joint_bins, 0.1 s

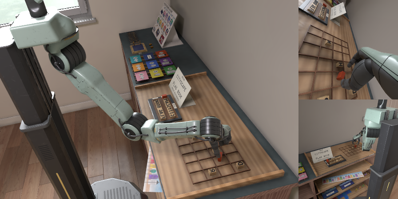R joints 38 36 76 39 -103 -85, 639 -276 920, 14 -8 -99, 55 84 1, 31, tips 19 21 149, 20 91 150, 8 52 90, -13 49 80. Torso joints 644. Base. Camera 280 -1024 1802, 9 81 -58, 98 -19 -12

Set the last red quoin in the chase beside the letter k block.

128 129 127 128 128 128 69 128 128 128 128 128 128 128 128 128 128 128 128 128 128 128 128
